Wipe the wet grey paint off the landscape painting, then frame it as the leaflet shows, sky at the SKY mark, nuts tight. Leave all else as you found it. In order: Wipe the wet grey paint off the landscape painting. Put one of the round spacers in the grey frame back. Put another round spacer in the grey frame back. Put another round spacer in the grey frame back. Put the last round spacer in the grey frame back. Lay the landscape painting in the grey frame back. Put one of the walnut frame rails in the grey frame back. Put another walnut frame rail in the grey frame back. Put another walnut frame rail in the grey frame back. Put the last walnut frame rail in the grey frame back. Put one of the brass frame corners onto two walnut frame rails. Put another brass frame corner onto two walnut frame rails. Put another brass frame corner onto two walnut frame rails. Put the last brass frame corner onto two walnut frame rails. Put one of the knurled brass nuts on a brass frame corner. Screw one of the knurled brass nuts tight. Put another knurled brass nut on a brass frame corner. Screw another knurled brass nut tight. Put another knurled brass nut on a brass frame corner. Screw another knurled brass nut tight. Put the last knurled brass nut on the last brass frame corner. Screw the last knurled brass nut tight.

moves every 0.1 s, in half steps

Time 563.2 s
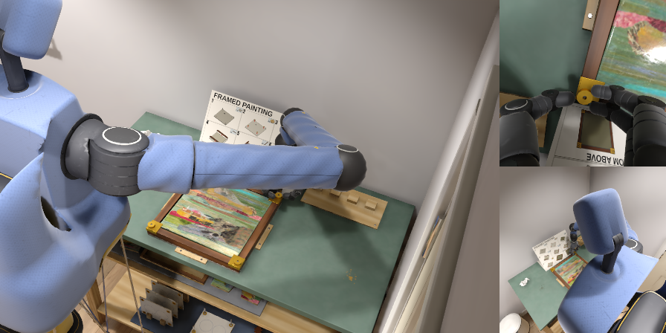C544 R553880600500600500404500528023t500476658i515522660m485522660e576748505

R499496502500398500500
R497496501500398500500
R496496501500398500500
R496496501500398500500
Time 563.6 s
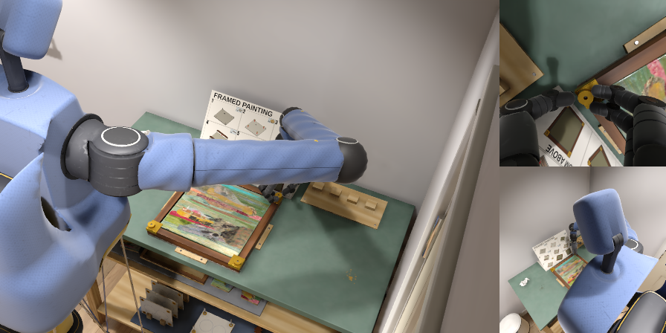C544 R553879601500600500415500447023t500476658i515523660m485522660e576744508

R496496501500400500500e500482513
R496496501500400500500
R496496501500398500500
R494498500500398500500e500480513
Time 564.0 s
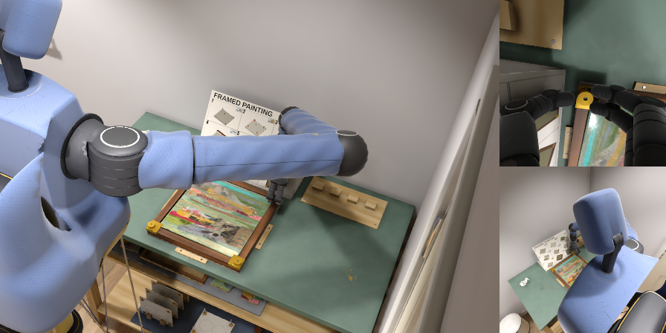C544 R552880601500600500472500404024t500476658i515522660m485522660e576740510

R494496500500398500500
R496494501500398500500
R494496498500398500500e499478515
R495498496500398500500
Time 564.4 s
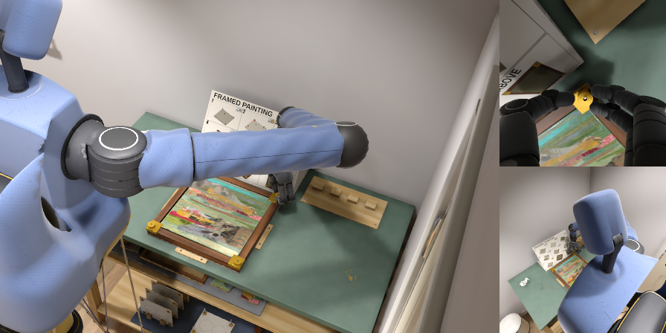C544 R551880601500600500545500411024t500476658i515522660m485522660e576735514

R497496497500398500500
R497496497499400502500
R496496499499400502500
R495496496500402500500t500504500i500497500m500497500e497478516
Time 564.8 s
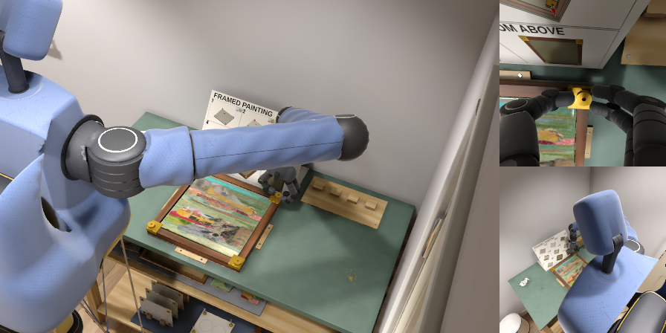C544 R551880601500600500593500463023t500476658i515522660m485522660e576731516

R497496497500416500500t500505500i500495500m500495500
R497496497500438500500m500495500
R497498497500466500500t500499500i500495500m500495500
Ri500495500m500499500
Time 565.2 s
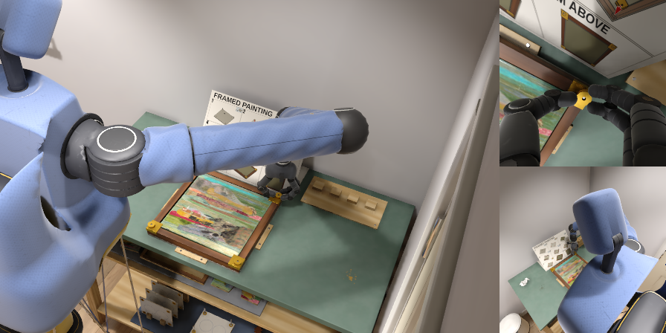C544 R551879601500600500600500501015t500479658i515517660m485518661e576727518

Ri500495500
Rt500501500i500500499m500498499
R496498501500502500500t500504498i500498498m500496498
R496498501500518500500t500506497i500497497m500495497
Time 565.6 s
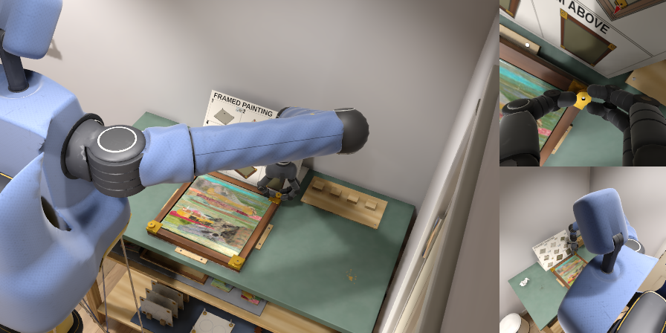C544 R551880601500600500600500499014t500480658i515516659m485517660e576727518

R497496501500540500500t500504498i500497498m500496498
R497496501500568500500t500504499m500495498
R497496501501588498500t500504498i500496498m500494497e501522490
R499496502501600498500t500505498m500493497
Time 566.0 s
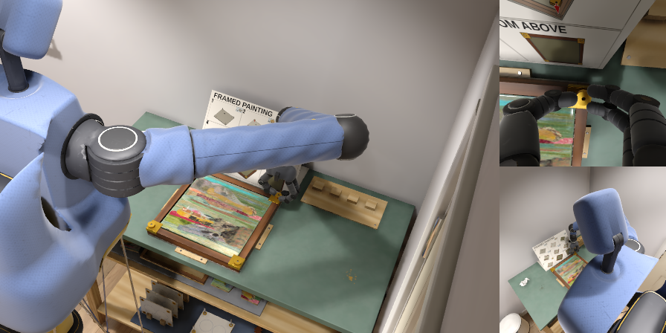C544 R551879601500600500587500450013t500480657i515516659m485517660e576731516

R499496504501602498500
R499496504500604500500t500506498i500495498m500492497e501524492
R499496504500602500500
R499496504501602498500i500494498
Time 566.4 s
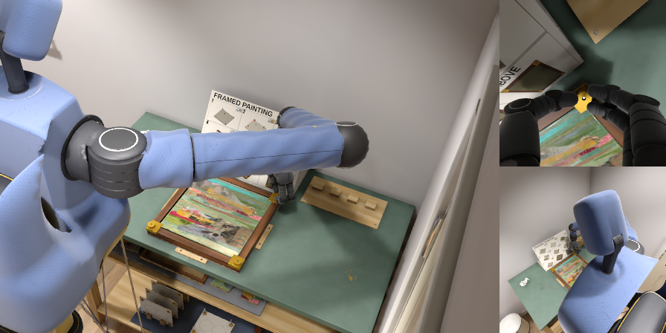C544 R552879601500600500530500405013t500481658i515516660m485518661e576735513

R499498502501602498500m500491496
R501498503501602498500e499524491
R501498503500602500500
R501498503500602500500
